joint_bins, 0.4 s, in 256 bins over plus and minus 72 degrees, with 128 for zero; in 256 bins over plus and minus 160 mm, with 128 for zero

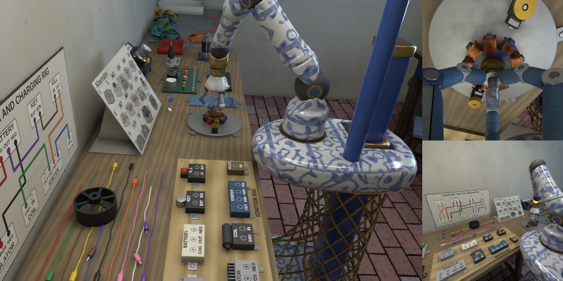R joints 4 34 -44 122 39 39 112, 354 -249 71, 0 0 -100, -99 11 0, 20, tips 0 -18 132, 16 9 132, -15 9 132. Torso joints 583. Base. Camera 413 1113 743, -3 -86 -52, -100 0 5

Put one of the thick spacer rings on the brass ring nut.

129 129 129 128 129 127 127 8 128 128 128 128 128 129 128 128 128 128 128 128 128
